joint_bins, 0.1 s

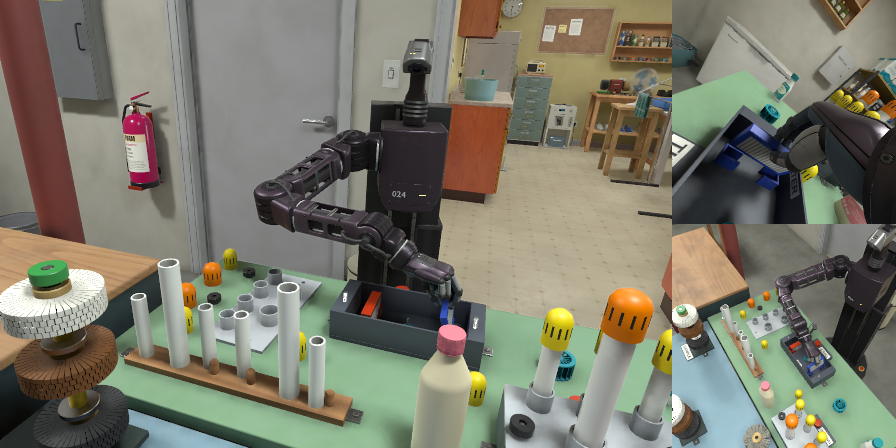R joints 74 37 -83 103 87 -33 -10, 497 51 982, 10 35 -93, 32 88 36, 8, tips 13 27 104, 21 47 106, 6 48 105, -8 35 48, -18 34 43. Torso joints 676. Base. Camera 1281 -122 1451, -93 -6 -37, -8 100 3

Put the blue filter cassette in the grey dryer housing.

128 128 128 128 128 128 128 0 128 128 128 128 128 128 128 128 128 128 129 127 128 128 128 128 128 128 128
